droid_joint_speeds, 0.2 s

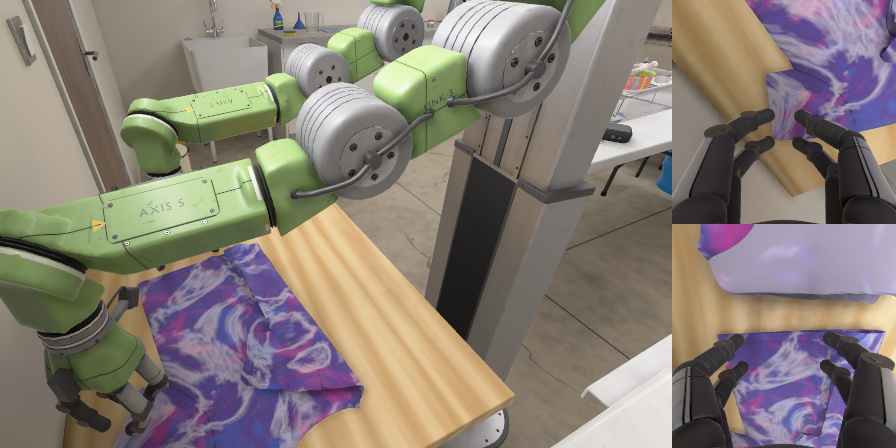R joints -10 6 51 29 147 104 -36, 557 -110 54, 0 0 -100, -97 -23 0, 88, tips 18 -52 147, 18 52 147, -18 52 147, -18 -53 147. L joints 1 33 21 29 31 -100 5, 632 210 55, 0 0 -100, -91 42 0, 21, tips 18 19 147, 18 -18 147, -18 -19 147, -18 18 147. Torso joints 803. Base. Camera 465 533 518, -28 -78 -57, -94 33 1

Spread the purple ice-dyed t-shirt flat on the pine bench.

[-0.02, 0.12, -0.11, -0.05, 0.03, -0.06, 0.04, 0.47, 0.000, 0.030, 0.000, 0.000, -0.038, 0.000, 0.000, -0.037, 0.000, 0.000, 0.033, 0.000, 0.01, 0.05, -0.07, -0.03, -0.03, 0.06, -0.03, 0.83, 0.000, 0.000, 0.000, 0.000, 0.000, 0.000, 0.000, 0.000, 0.000, 0.000, 0.000, 0.000, 0.000, 0.000, 0.000, 0.00]
